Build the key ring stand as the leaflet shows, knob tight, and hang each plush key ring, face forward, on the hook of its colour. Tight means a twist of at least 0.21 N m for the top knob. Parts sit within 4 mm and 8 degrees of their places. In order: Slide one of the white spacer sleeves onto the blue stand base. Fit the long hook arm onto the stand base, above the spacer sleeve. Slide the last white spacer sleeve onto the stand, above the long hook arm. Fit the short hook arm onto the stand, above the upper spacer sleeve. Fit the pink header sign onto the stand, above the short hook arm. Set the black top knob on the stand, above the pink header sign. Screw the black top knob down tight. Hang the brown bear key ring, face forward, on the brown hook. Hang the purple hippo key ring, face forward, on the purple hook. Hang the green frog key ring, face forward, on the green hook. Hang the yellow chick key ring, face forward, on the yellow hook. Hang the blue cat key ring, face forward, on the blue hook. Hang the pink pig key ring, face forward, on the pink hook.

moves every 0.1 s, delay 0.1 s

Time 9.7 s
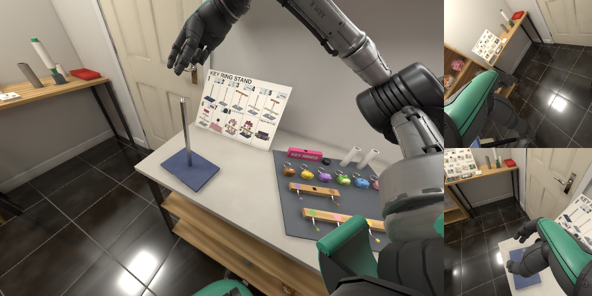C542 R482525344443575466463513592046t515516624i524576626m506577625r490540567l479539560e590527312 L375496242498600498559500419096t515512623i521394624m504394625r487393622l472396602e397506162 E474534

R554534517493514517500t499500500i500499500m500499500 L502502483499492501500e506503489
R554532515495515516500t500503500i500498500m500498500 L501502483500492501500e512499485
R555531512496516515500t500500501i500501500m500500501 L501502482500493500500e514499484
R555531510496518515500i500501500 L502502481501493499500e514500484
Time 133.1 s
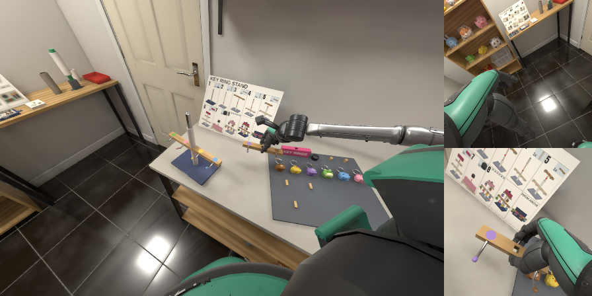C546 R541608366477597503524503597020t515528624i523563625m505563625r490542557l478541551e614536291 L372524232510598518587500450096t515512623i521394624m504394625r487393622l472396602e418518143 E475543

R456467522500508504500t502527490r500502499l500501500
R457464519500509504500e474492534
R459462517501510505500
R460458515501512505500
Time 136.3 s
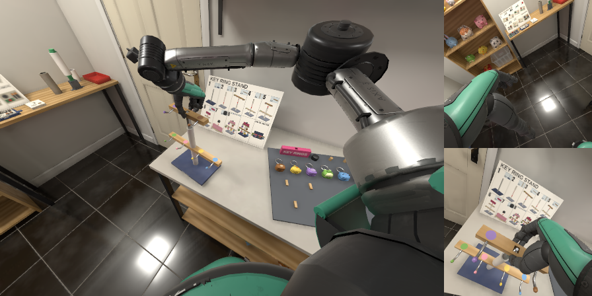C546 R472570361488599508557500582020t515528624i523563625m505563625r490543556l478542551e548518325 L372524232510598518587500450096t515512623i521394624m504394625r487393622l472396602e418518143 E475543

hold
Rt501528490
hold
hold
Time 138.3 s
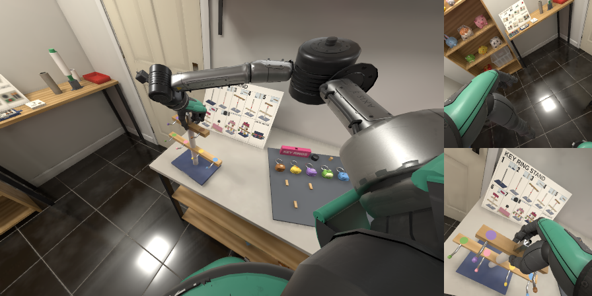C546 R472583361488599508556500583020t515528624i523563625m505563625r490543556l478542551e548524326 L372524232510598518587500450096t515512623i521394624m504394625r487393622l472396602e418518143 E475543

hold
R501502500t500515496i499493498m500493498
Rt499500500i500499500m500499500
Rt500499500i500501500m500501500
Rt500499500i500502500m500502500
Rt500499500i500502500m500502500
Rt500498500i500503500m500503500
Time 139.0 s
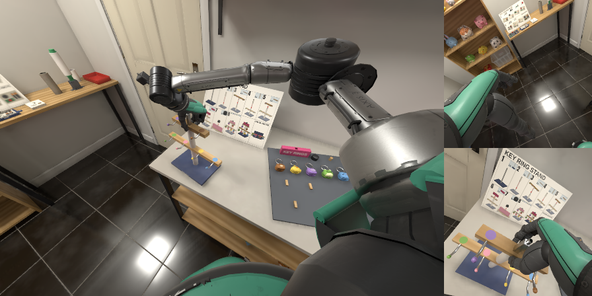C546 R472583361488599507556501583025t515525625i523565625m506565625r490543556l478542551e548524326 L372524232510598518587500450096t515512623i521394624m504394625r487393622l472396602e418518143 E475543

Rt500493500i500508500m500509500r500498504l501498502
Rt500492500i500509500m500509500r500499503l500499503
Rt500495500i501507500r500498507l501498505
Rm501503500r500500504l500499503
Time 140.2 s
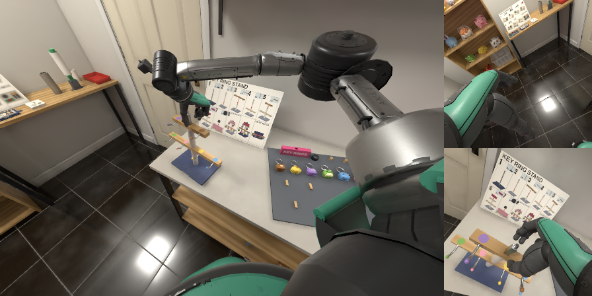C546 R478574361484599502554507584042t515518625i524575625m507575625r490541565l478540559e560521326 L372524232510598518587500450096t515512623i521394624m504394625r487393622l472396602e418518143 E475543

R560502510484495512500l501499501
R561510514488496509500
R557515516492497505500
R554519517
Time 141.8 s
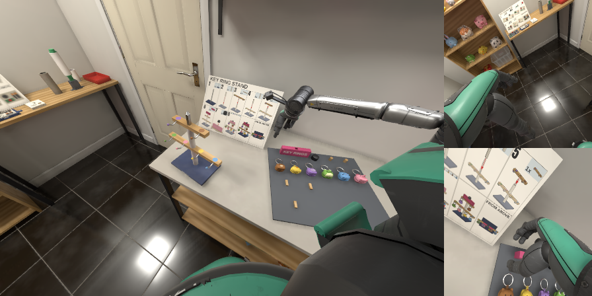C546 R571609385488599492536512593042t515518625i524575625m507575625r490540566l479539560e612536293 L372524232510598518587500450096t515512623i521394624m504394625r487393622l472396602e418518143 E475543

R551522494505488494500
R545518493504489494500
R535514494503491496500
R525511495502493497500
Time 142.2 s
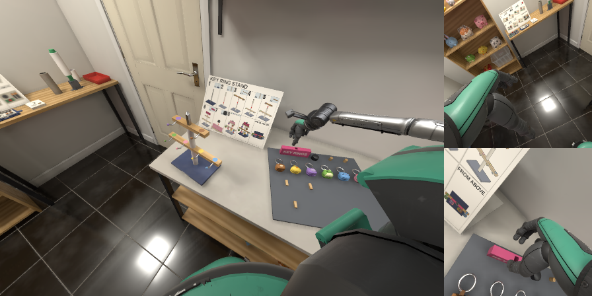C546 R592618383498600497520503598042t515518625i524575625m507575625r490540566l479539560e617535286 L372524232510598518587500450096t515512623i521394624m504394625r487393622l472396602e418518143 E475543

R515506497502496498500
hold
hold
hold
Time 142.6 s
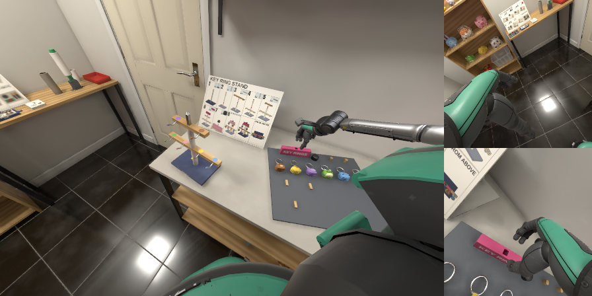C546 R598621382500600499515501599042t515518625i524575625m507575625r490540566l479539560e617535284 L372524232510598518587500450096t515512623i521394624m504394625r487393622l472396602e418518143 E475543

hold
hold
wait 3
R498508500
R497516499501499500500
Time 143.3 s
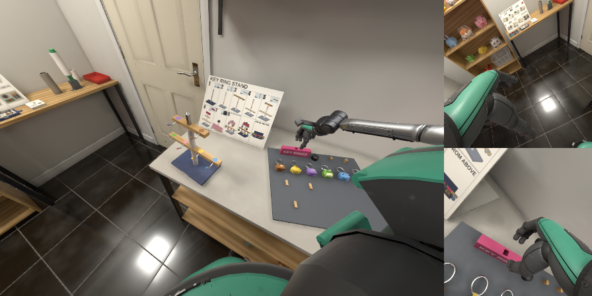C546 R597622382500600499515500599042t515518625i524575625m507575625r490540566l479539560e617535285 L372524232510598518587500450096t515512623i521394624m504394625r487393622l472396602e418518143 E475543

R497521499
R499521499501500500500
R499517500
R500513499
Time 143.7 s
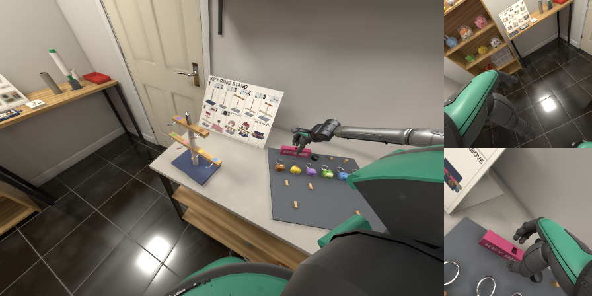C546 R596630381500600501515499599042t515518625i524575625m507575625r490540566l479539560e616536287 L372524232510598518587500450096t515512623i521394624m504394625r487393622l472396602e418518143 E475543

R500507500
hold
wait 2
Rt500506500i500496500m500495500
hold
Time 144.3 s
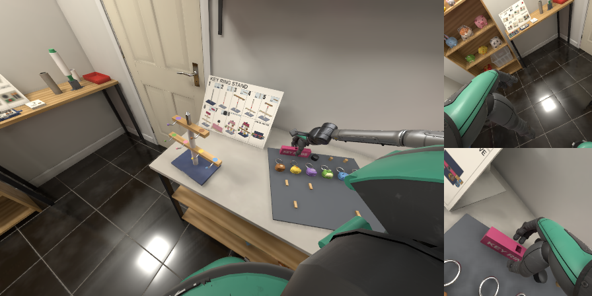C546 R596633381500600501515499599042t515518625i524575625m507575625r490540566l479539560e615537289 L372524232510598518587500450096t515512623i521394624m504394625r487393622l472396602e418518143 E475543

Ri500495500m500495500
Rt500505500i500496500m500495500
Rt500505500i500496500m500495500
Rt500505500i500496500m500495500
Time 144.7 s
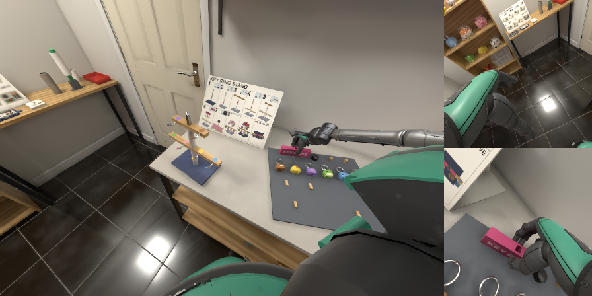C546 R596633381500600501515499599029t515525625i524569625m507568626r490540566l479539560e615537289 L372524232510598518587500450096t515512623i521394624m504394625r487393622l472396602e418518143 E475543

Rt500505500i500496500m500494500
Rt500505500i500496500m500495500
Rt500505500i500496500m500494500
Rt500500499i500496500m500500499
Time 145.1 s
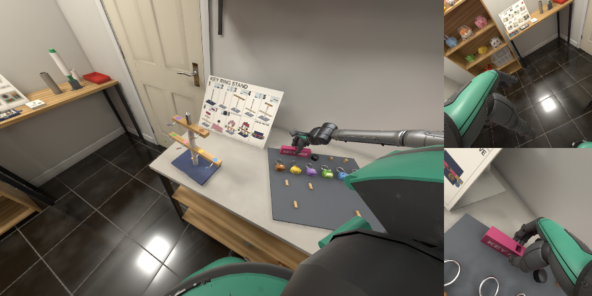C546 R596632381500600501515499599020t515529625i524564625m507563626r490540566l479539560e615537289 L372524232510598518587500450096t515512623i521394624m504394625r487393622l472396602e418518143 E475543

Rt500503499i499500500m500498499
Rt501514496i499496499m499493497r500500499l500500499
Rt502525492i498492497m499488495r500500497l500500497
Rt503531488i498487495m499485493l501500497
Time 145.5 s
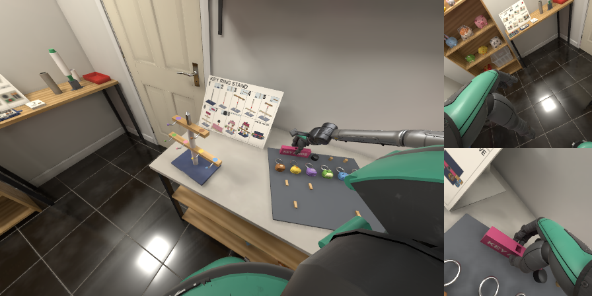C546 R596633381500600501515499599018t515530624i523563625m506562626r490540566l479539559e615537289 L372524232510598518587500450096t515512623i521394624m504394625r487393622l472396602e418518143 E475543

R500493500i498486495m499485493r500500497
R499482500r500500497l501501497
R490474502500500501500t503528489r500500497
R476471506499501503500r500500497
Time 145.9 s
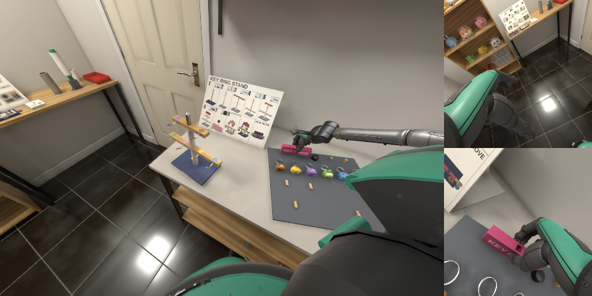C546 R596628381500600501515499599016t515531624i523563625m506562626r490540562l479539556e616536287 L372524232510598518587500450096t515512623i521394624m504394625r487393622l472396602e418518143 E475543

R462473509499501506500r500500497l500500498
R452476511498502508500
R446478513497502508500r500501497l500500498
R445478513497502508500
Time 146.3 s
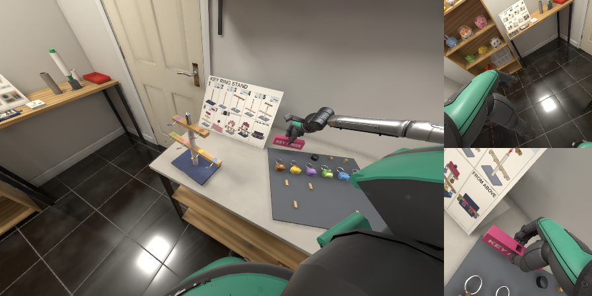C546 R578616385491600499517503598016t515531624i523563625m506562625r491540559l479540553e614536292 L372524232510598518587500450096t515512623i521394624m504394625r487393622l472396602e418518143 E475543

R445477512498502508500
R445475511498502508500t502528489r499501499l500501499
R446473510497502508500
R447471508496503508500e481496523
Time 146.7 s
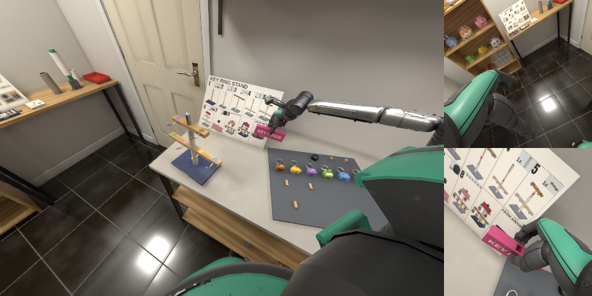C546 R553606390479598495519509598016t515531624i523563625m506562626r490541557l479540552e607537301 L372524232510598518587500450096t515512623i521394624m504394625r487393622l472396602e418518143 E475543

R449470506496504507500r500501499l500501499e480494522
R450466504496504507500e480494520
R451465501495504507500e478493520
R453462499494505506500
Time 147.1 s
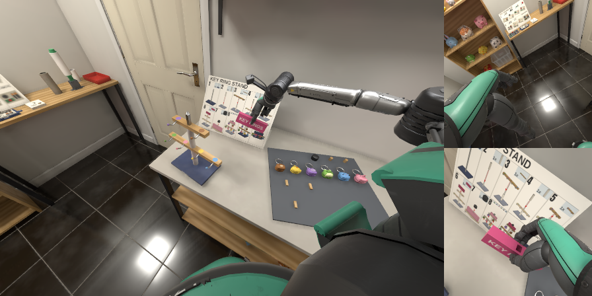C546 R534594392469595491523516596016t514531624i523563625m506562626r490542556l478541551e600535308 L372524232510598517587500450096t515512623i521394624m504394625r487393622l472396602e418518143 E475543

R455459497493506505500
R456458495493506505500
R456458491494506503500
R456460487495506500500
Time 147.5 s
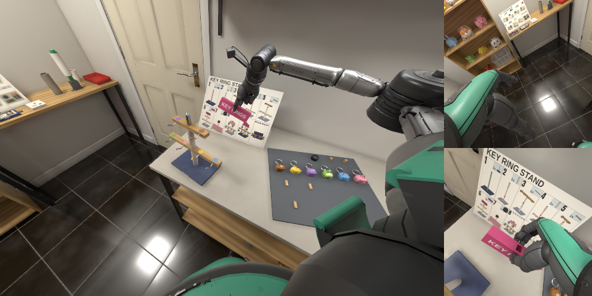C545 R511575389460590484530529591016t514531624i523563625m506562626r490542556l478542551e586530318 L372524232510598518587500450096t515512623i521394624m504394625r487393622l472396602e418518143 E475543

R454462482497507497500
R453466476500508492500
R452472471502509487500e451474511
R451479466504509482500
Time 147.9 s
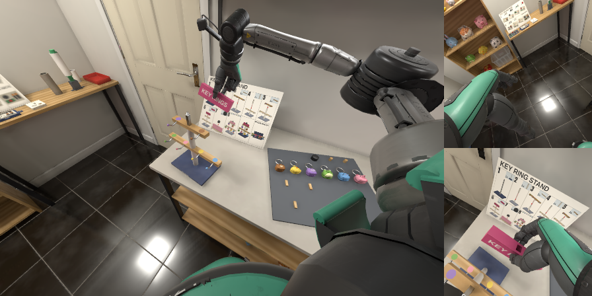C546 R491560380465593486542529586016t514531624i523563625m506562626r490542556l478542551e568521324 L372524232510598517587500450096t515512623i521394624m504394625r487393622l472396602e418518143 E475543

R456486465506508480500
R464491467507507481500
R474496474505505484500e454483495
R483499482503503488500e465481492
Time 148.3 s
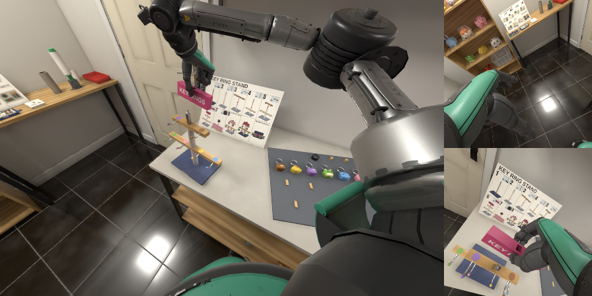C546 R475554366491600498557507582016t514531624i523563625m506562626r490542556l478542551e546512324 L372524232510598517587500450096t515512623i521394624m504394625r487393622l472396602e418518143 E475543

R491499490502502493500e479485493
R497500496
hold
hold
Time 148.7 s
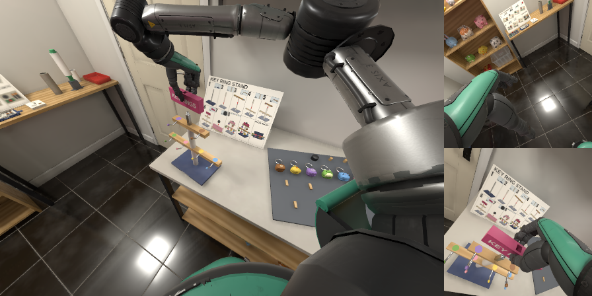C545 R471555362500600500560499580016t514531624i523563625m506562626r490542556l478542551e540509322 L372524232510598518587500450096t515512623i521394624m504394625r487393622l472396602e418518143 E475543

R500500500
hold
hold
R500500499
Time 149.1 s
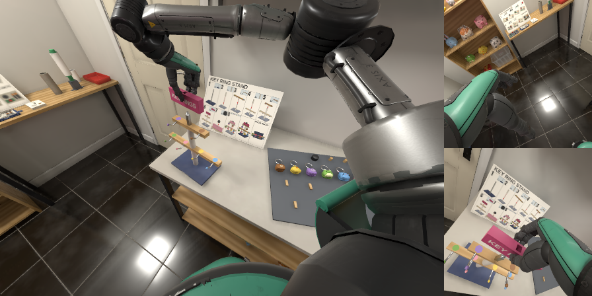C546 R471555362500600500560500580016t514531624i523563625m506562626r490542556l478542551e540509322 L372524232510598518587500450096t515512623i521394624m504394625r487393622l472396602e418518143 E475543

hold
hold
hold
R500502499501499500500
R500504498501497500500t501528489r500501500e503496499
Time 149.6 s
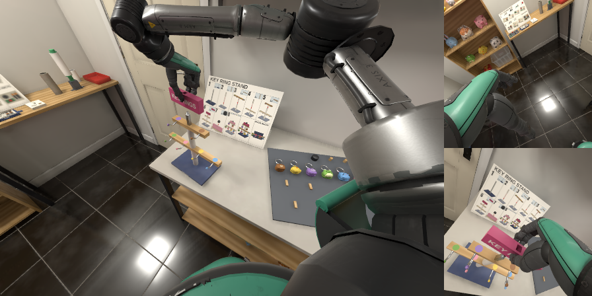C546 R471555362500600501559499581016t514531624i523563625m506562626r490542556l478542551e540509322 L372524232510598518587500450096t515512623i521394624m504394625r487393622l472396602e418518143 E475543

R500506498500497500500e503494498
R501507498500497500500e503496499
R500508499e503500500
R500508499
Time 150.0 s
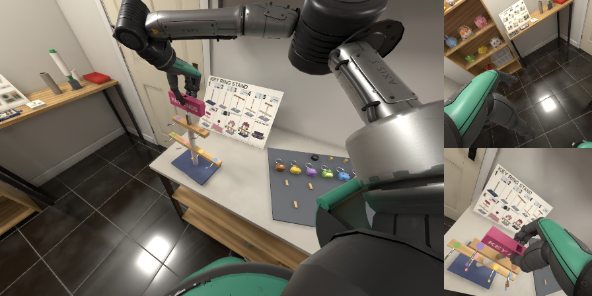C546 R471558361500600501556499583016t513531624i523563625m506562626r490543556l478542551e541507322 L372524232510598518587500450096t515512623i521394624m504394625r487393622l472396602e418518143 E475543

R500508500
R500508500
R500508500
R500508500
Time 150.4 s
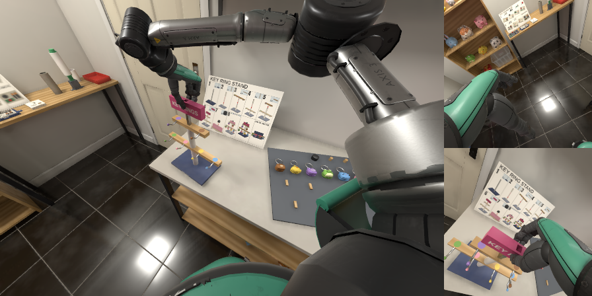C546 R471561361500600501556499583016t513531624i523563625m506562626r490543556l478542551e541508322 L372524232510598518587500450096t515512623i521394624m504394625r487393622l472396602e418518143 E475543

R501508500
R501507500
R501505500
hold
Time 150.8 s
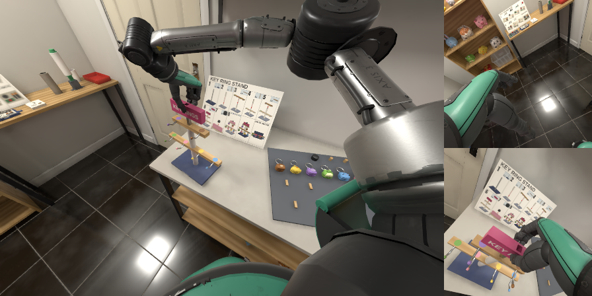C546 R471565361500600501556499583016t513531624i523562625m506562626r490543556l478542551e541510323 L372524232510598518587500450096t515512623i521394624m504394625r487393622l472396602e418518143 E475543

hold
hold
R500505500500505498500
R499511501500509497500
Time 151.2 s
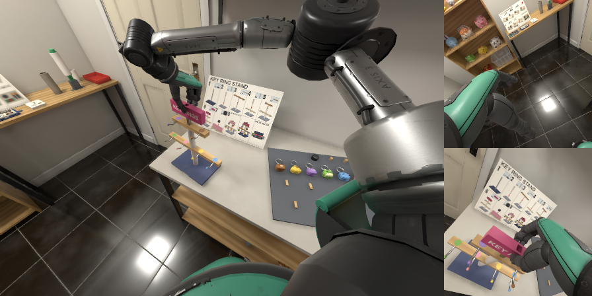C546 R471565361501600501558499581016t513531624i523562625m506562626r490543556l478542551e540510323 L372524232510598518587500450096t515512623i521394624m504394625r487393622l472396602e418518143 E475543

R499516501500507497500
R500517501
R501515501
R501512500t504528489
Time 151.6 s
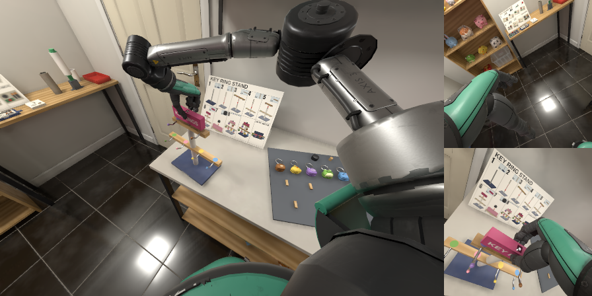C546 R471572361504600501563497578016t513531624i523562625m506562626r490543556l478542551e537513323 L372524232510598518587500450096t515512623i521394624m504394625r487393622l472396602e418518143 E475543

R501506500
hold
hold
R501501501500502500500
R501501501500504500500
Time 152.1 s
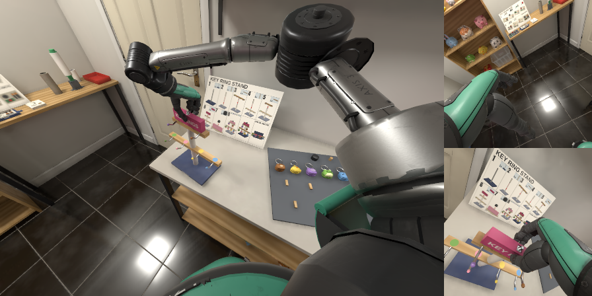C546 R471573361503600501563497577016t513531624i523562625m506562626r490543556l478542551e536514323 L372524232510598518587500450096t515512623i521394624m504394625r487393622l472396602e418518143 E475543

R501500501500504500500
R501500501500504500500
hold
hold
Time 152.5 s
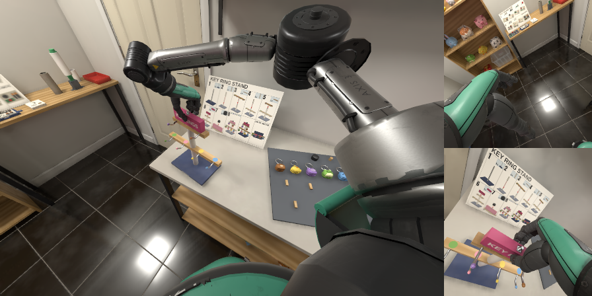C546 R471573361503600501568497574016t512531624i523562625m506562626r490543556l478542551e535514323 L372524232510598518587500450096t515512623i521394624m504394625r487393622l472396602e418518143 E475543

R501500500t504522493i499491497m500488495
Rt501508498i500497499m500496499
Rt500499500i500501500m500501500
Rt500499500i500501500
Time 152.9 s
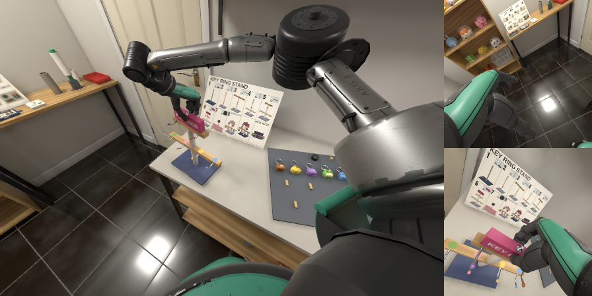C546 R471573361503600501568497574017t513530625i523562625m506563626r490543556l478542551e535514323 L372524232510598518587500450096t515512623i521394624m504394625r487393622l472396602e418518143 E475543

Rt500499500i500502500m500502500
Rt500499500i500503500m500502500
Rt500495499i500506500m500506499r500499501l500499501
Rt502488499i500511500m500510499r500500503
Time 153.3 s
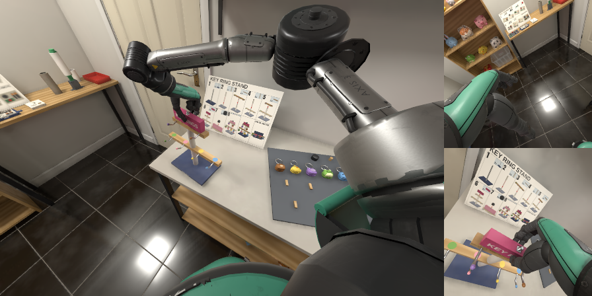C546 R471573361503600501568497574023t512528625i523565625m506565626r490543556l478542551e535514323 L372524232510598518587500450096t515512623i521394624m504394625r487393622l472396602e418518143 E475543

Rt502487500i500512501m500511500r500499504l501498505
Rt502492500i500508500r500498507l501499504
Rm500504500
Rr500499504l500501503
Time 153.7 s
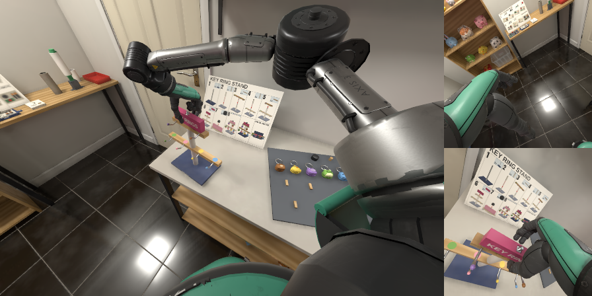C546 R471573361503600501568497574046t514516624i523577625m506576626r490541562l479540555e535514323 L372524232510598518587500450096t515512623i521394624m504394625r487393622l472396602e418518143 E475543

R500498500l500500503
R500488500r500500502e498490497
R501478500499500501500t500501500e500480494
R507475500496500504500l500500501
